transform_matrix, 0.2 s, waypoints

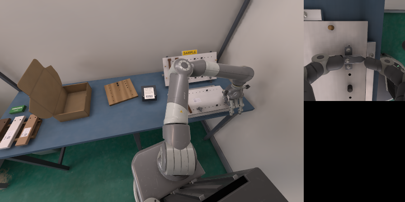R 260 -609 44, -11 -17 -98, -97 25 7, 34, tips 0 -30 158, 30 94 176, 0 27 160, -30 94 177. Base. Head -23 53. Camera 10 128 746, 56 -24 -80, -39 -92 0
matrix: -0.232 -0.966 -0.113 0.260 -0.953 0.249 -0.170 -0.609 0.192 0.068 -0.979 0.044; gripper: 0.034; thumb: 0.000 -0.030 0.158; index: 0.030 0.094 0.176; middle: 0.000 0.027 0.160; ring: -0.030 0.094 0.177
base: 0.000 0.000 0.000
head: -0.398 0.919

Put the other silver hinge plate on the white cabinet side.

matrix: -0.240 -0.963 -0.122 0.259 -0.945 0.260 -0.197 -0.609 0.222 0.068 -0.973 0.040; gripper: 0.019; thumb: 0.000 -0.014 0.149; middle: 0.000 0.000 0.145
base: 0.000 0.000 -0.001
head: -0.396 0.919
